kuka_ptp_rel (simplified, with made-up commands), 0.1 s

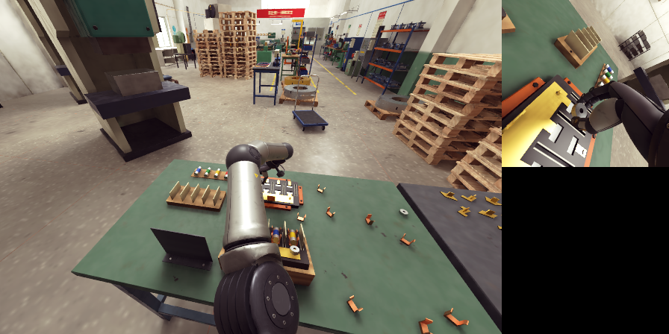R joints 130 64 -87 64 87 -85 -125, 127 -663 914, 0 2 -100, 100 -5 0, 21, tips 11 21 104, 21 54 106, 5 54 105, -9 37 47. Torso joints 770. Base. Head -80 38. Camera 64 -89 1456, 14 -78 -62, -98 -17 0

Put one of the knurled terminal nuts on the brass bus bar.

PTP_REL {A1 -1.26, A2 -0.75, A3 1.25, A4 -0.33, A5 -2.67, A6 -2.64, A7 -4.63}
GRIP(6.0)
